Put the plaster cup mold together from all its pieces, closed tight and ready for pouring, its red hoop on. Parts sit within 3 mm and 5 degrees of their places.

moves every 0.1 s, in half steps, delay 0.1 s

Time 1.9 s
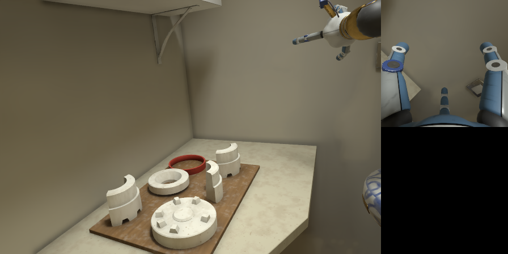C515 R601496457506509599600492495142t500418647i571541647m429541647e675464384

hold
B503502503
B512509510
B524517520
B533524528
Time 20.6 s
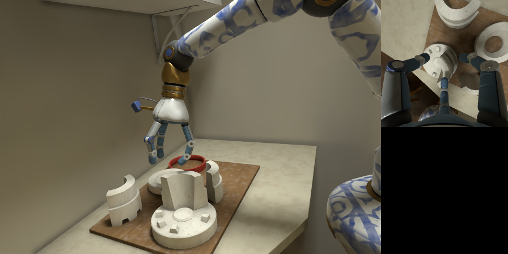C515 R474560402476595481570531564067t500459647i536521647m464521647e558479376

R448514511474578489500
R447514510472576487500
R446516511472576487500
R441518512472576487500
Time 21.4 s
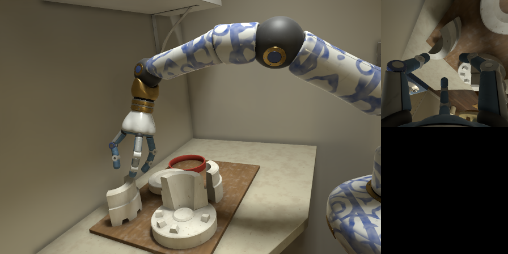C515 R453567407473593475593520470067t500459647i536521647m464521647e542498382

R494500500499502501500
hold
hold
R501514499
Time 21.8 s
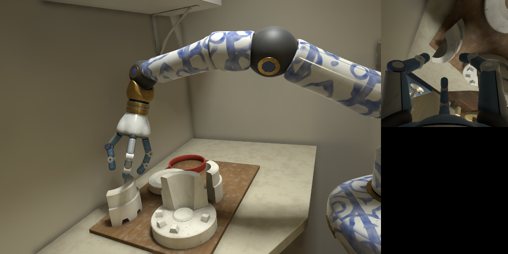C515 R450568407472593475592519466067t500459647i536521647m464521647e540500384

R503532497
R501548499e491514490
R500554500
R499548499
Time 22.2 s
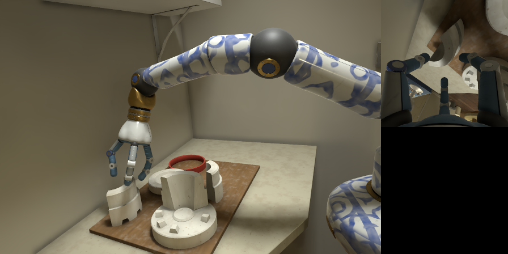C515 R451574407472593475592519466067t500459647i536521647m464521647e539502382

R500536500
R500518500
hold
R501500501500498500500
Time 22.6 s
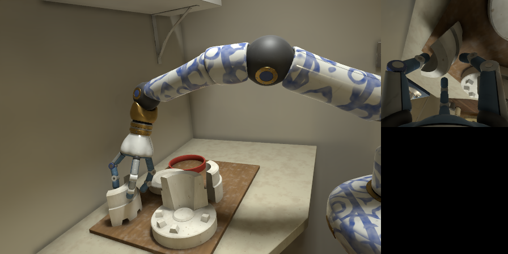C515 R451582407472593475592519466067t500459647i536521647m464521647e538504382

hold
R500500500
Rt500510500i491494500m508495500
Rt500508504i491495501m509495501
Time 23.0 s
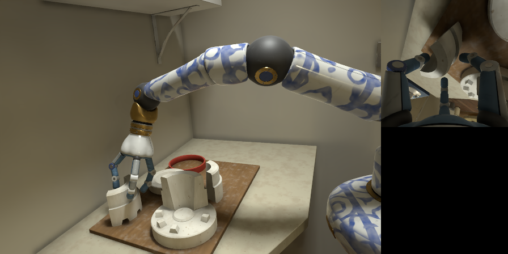C515 R451582407472593475592519467066t500459647i535521647m464520647e538504382

Rt500508504i491495501m509495501
Rt500510503i490494500m510495500
Rt500515499i490494499m510494499
Rt500517497i489493498
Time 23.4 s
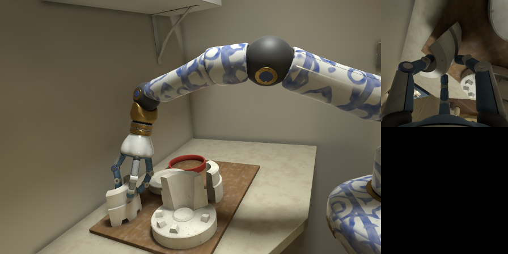C515 R451582407472593475592519467044t500470651i525515648m474515648e538504382

Rt500517496
Rt500518495i490493497m503498499
Rt500519494i489490495m505497498
Rt500522491i488486493m507494497
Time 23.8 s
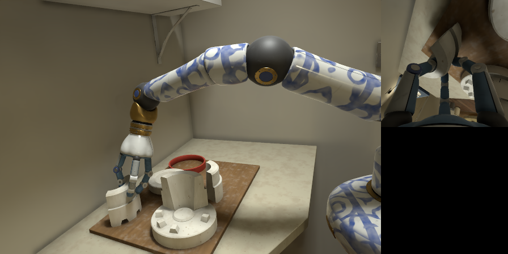C515 R451581407472593475592519467029t500482650i520515648m480513647e538504382

Rt500525488i489483493m509491496
Rt500527485i491480493m510488495
Rm510486495
R501500501
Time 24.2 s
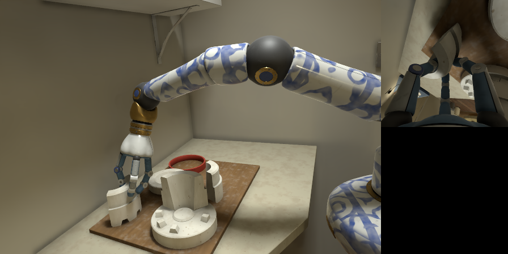C515 R451581407472593475592519467028t500483650i520515648m481514647e538504382

R501490501t500511496i497493498m501495499
R500478500t500519492i495490496m501491498
R500456500t500523489i495486495m502487496
R501444499t500525486i494482494m503483494
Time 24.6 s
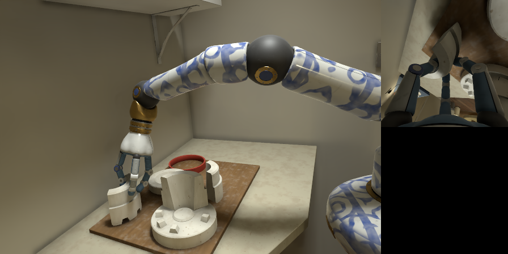C515 R451579407472593475592519467029t500484650i521516648m481515648e539503382

R503446500t500527485i491480493m506482494
R501462501t500527484m508481493
R500478500
hold
